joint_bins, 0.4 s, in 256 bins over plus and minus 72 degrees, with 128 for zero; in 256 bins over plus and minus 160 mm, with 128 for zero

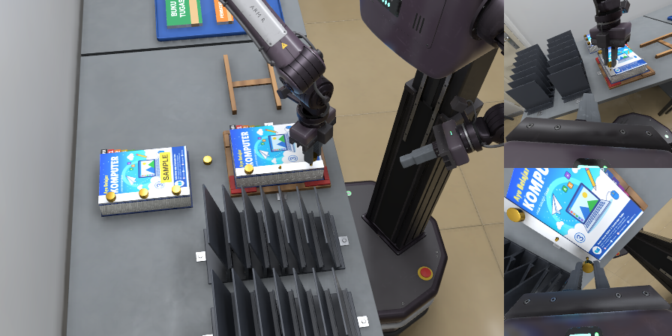R joints 82 21 -126 118 -52 -23 77, 263 -48 105, -2 10 -99, -97 -23 0, 20. L joints -52 65 -63 133 54 8 162, 154 126 187, 75 -43 -51, -63 -69 -35, 0. Torso joints 877. Base. Camera 878 563 1252, -34 -47 -82, -81 58 0

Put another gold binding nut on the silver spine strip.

124 127 126 123 132 126 124 1 128 128 128 128 128 128 128 0 128 128 128 128
